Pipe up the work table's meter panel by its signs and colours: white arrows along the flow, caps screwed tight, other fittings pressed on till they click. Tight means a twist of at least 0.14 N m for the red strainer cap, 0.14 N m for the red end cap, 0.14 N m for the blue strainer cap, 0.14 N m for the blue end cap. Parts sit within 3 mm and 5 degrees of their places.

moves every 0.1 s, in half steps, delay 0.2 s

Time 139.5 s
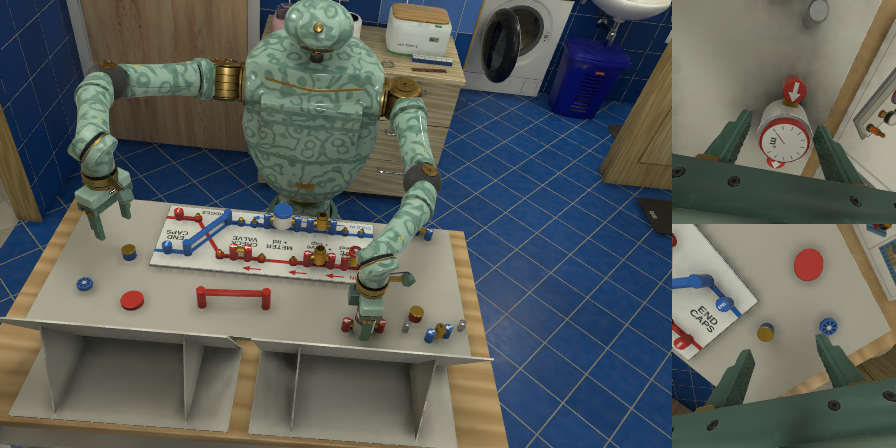C543 R398722468500600500455501411069e383672539 L542754437500600500504500400069e574698503

hold
hold
hold
hold
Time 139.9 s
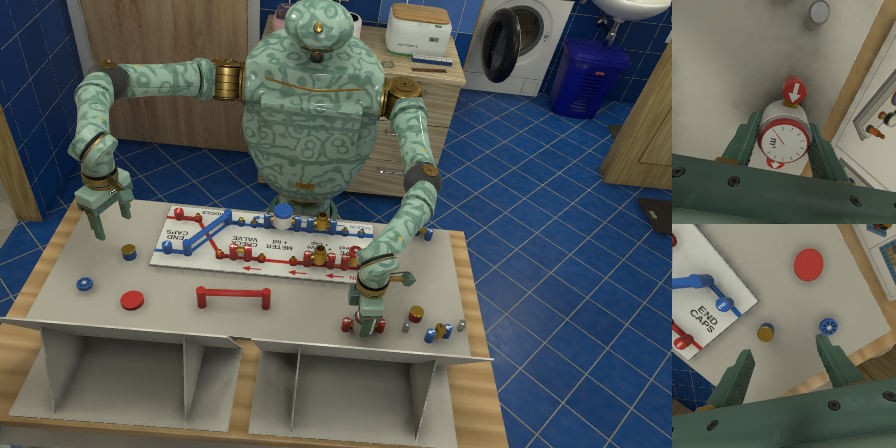C543 R398722468500600500455501411069e383672539 L542754437500600500504500400049e574698503

L494482506
L482466515
L455456537498502500500
L430458562500504500500
L414464577500504500500e510478500
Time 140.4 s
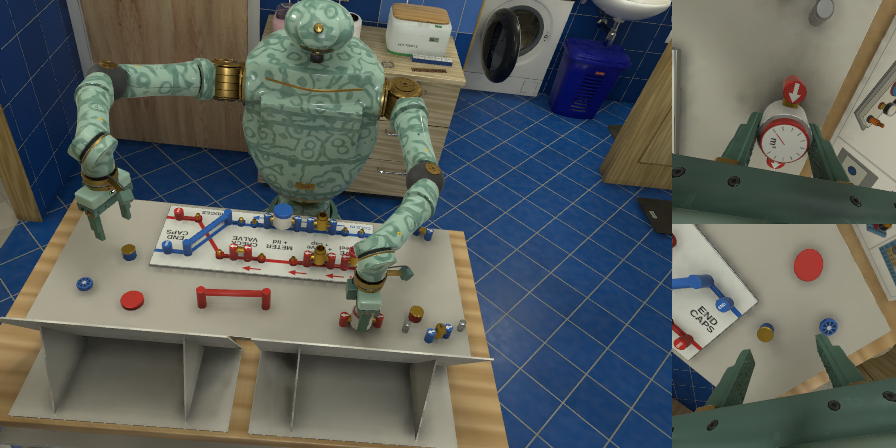C543 R398722468500600500455501411069e383672539 L537749441500600499504499400049e576696503

L409472583500504500500e496476496
L405478585502504500500
L405478585502504500500
L403476585
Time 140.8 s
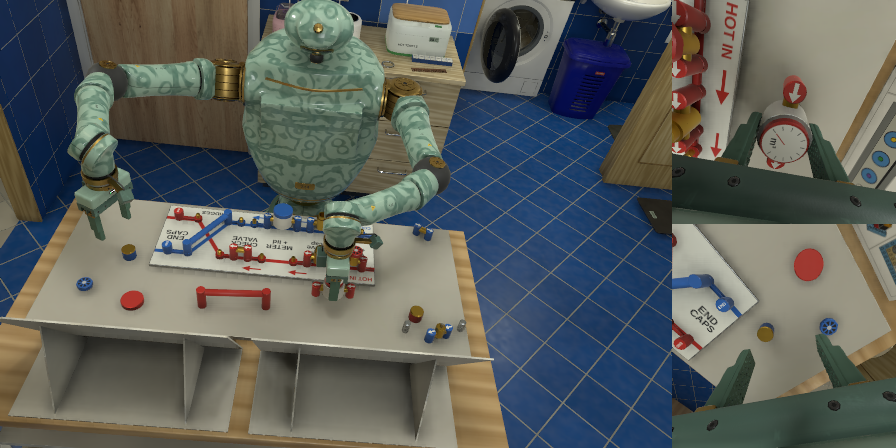C543 R398722468500600501455501411069e383672539 L518743458500600499501499400049e576692503

L405478583500504502500
L407486581
L416494575502504500500
L440508554
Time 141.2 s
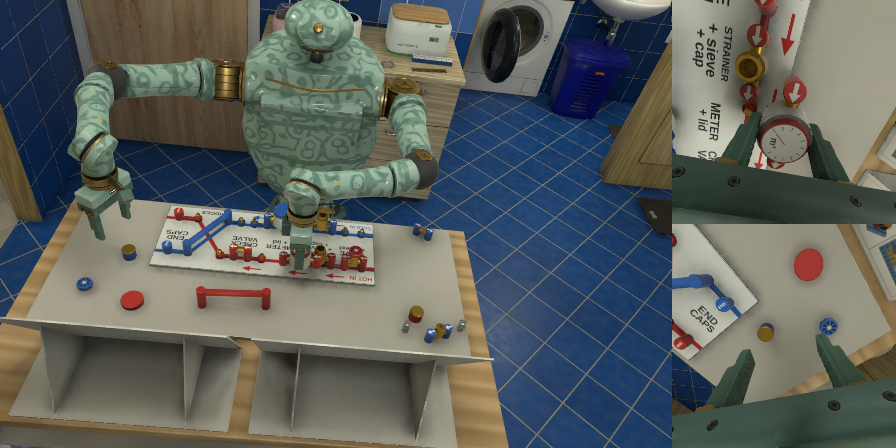C543 R398722468500600500455501411069e383672539 L498739476500600499499499400049e566688502

L465520531
L486516514
hold
L500498502
